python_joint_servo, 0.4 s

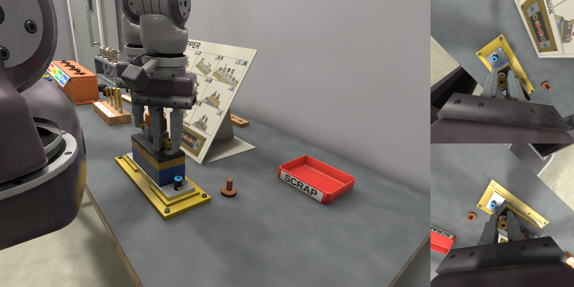R joints -31 2 36 120 0 21 -16, 290 -54 115, 1 0 -100, -72 69 0, 22. L joints -27 5 33 120 0 22 -106, 304 66 115, 0 0 -100, 73 -68 0, 22. Torso joints 712. Base. Camera 90 -442 317, 57 71 -42, 80 -60 6
right.servo_j([-0.533, 0.032, 0.634, 2.092, -0.007, 0.371, -0.271])
right.gripper.move(0.022)
left.servo_j([-0.468, 0.093, 0.569, 2.098, -0.003, 0.382, -1.850])
left.gripper.move(0.022)
torso.move(0.712)
base.move(0.000, 0.000, 0.000)

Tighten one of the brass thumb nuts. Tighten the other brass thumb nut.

right.servo_j([-0.514, 0.043, 0.631, 2.080, 0.018, 0.381, -0.743])
right.gripper.move(0.037)
left.servo_j([-0.473, 0.081, 0.577, 2.110, -0.020, 0.374, -1.402])
left.gripper.move(0.037)
